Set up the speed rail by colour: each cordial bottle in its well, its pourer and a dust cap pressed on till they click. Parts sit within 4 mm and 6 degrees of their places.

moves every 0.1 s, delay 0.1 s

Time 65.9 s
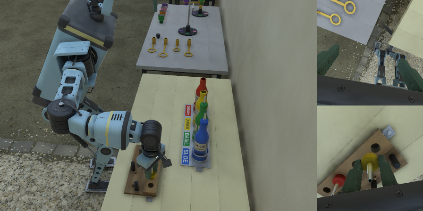C539 R495714418501600500439500420030e419655431 L496644663499600500505500400110e428597697

R515472539
R517473539
R519474540
R520475539
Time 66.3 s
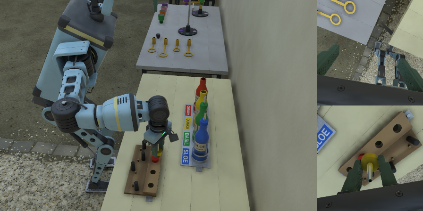C539 R503700437500600500439500420030e428654431 L496644663499600500505500400110e428597697

R522476538e529490506 Le500500501
R523477538
R525476538
R525479538
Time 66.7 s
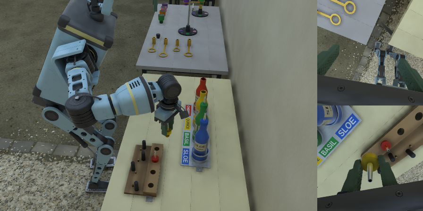C539 R511690452501600500440500420030e438650434 L496644663499600500505500400110e428596698

R527479538
R528480537
R530482537
R530483537e535484524
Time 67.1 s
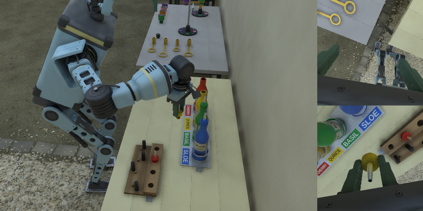C539 R525680471500600500440500420030e458644443 L496644663499600500505500400110e428597698

R531486537
R531487538499500499500
R531490539
R531493538
